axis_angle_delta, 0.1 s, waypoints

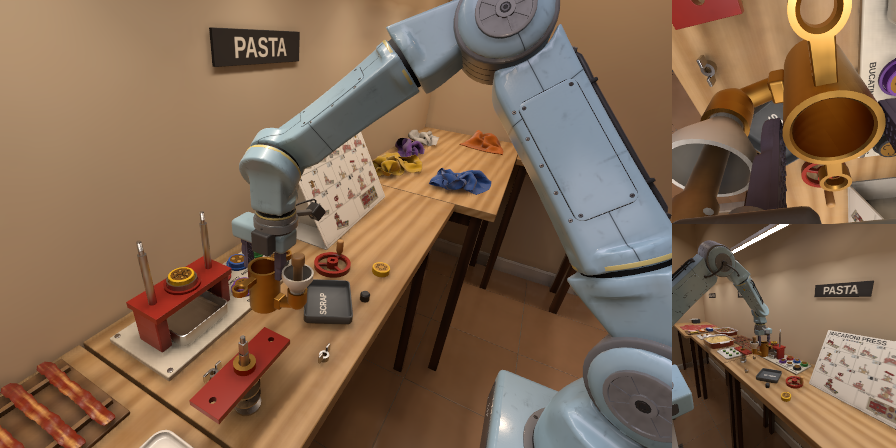R 562 -19 156, -1 0 -100, 100 -1 -1, 56. Base. Camera 266 385 528, 38 -79 -48, -88 -46 7

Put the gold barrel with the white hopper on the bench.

position: 0.0 0.0 -5.5; rotation: -0.06 -0.28 -0.96 1.2; gripper: 4.6
base: 0.0 0.0 0.0
